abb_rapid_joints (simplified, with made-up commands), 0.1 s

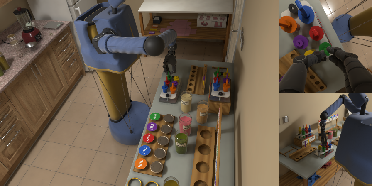R joints 110 17 -110 129 -66 12 40, 492 25 158, -12 -1 -99, -94 34 11, 5, tips 0 -10 176, 15 12 178, -15 23 178. Torso joints 698. Base. Camera 1188 -1380 1397, -44 59 -68, 86 50 -11
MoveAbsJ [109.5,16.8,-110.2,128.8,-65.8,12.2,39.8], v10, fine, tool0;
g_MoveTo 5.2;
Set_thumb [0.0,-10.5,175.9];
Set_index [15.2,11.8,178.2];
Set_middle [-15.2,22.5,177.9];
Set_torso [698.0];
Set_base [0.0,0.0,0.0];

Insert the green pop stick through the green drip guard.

MoveAbsJ [109.6,16.9,-110.1,128.8,-65.8,12.3,39.3], v10, fine, tool0;
g_MoveTo 4.2;
Set_thumb [0.0,-10.6,176.0];
Set_index [15.2,12.0,178.3];
Set_middle [-15.2,23.5,177.9];
